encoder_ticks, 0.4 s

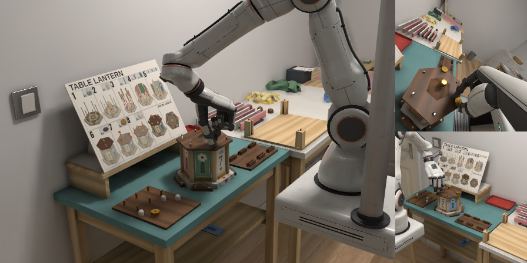R joints -22 13 112 -57 99 112, 478 44 169, 0 0 -100, -34 -94 0, 0, tips 6 52 177, 36 79 178, 10 63 99, -14 58 89, -31 58 79. Torso joints 530. Base. Camera -338 1160 720, 58 -73 -35, -79 -61 -3
1801,2198,3323,1396,3173,3320,0,6,52,177,36,79,178,10,63,99,-14,58,89,-31,58,79,530,0,0,2048

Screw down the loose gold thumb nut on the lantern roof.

1801,2199,3323,1397,3173,3320,0,21,57,174,27,73,174,10,63,98,-14,58,89,-30,58,79,530,0,0,2048
